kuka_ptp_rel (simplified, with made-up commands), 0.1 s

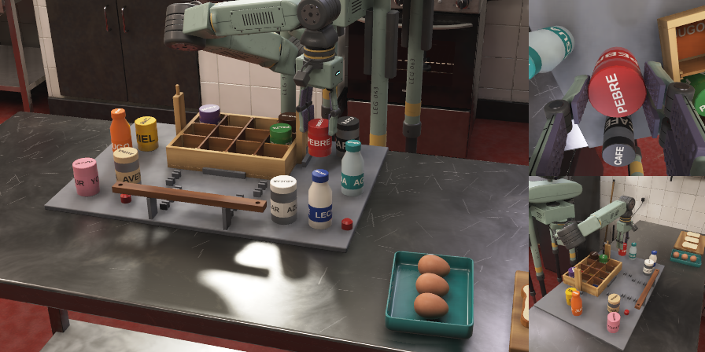R joints 32 111 -64 116 -59 101 93, 540 204 1023, 0 1 -100, -1 -100 -1, 48. Torso joints 614. Base. Camera 1924 971 1738, -74 -49 -47, -54 84 -3

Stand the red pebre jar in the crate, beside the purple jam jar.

PTP_REL {A1 3.38, A2 -0.23, A3 0.81, A4 0.05, A5 0.24, A6 0.80, A7 0.26}
GRIP(38.9)
